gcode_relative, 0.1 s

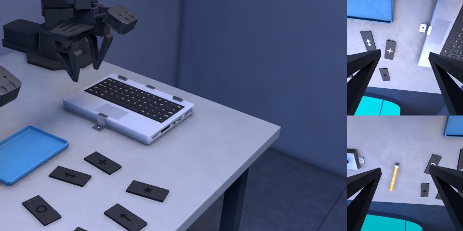R 376 -178 175, 1 -2 -100, 0 100 -2, 66. L 380 140 171, 6 0 -100, 2 100 1, 66. Camera 938 -631 634, -37 78 -51, 89 46 6

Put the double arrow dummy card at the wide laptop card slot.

T2 G91 G1 X3.8 Y-14.7 Z-10.8 A-0.1 B-1.1 C0.8 S66.0
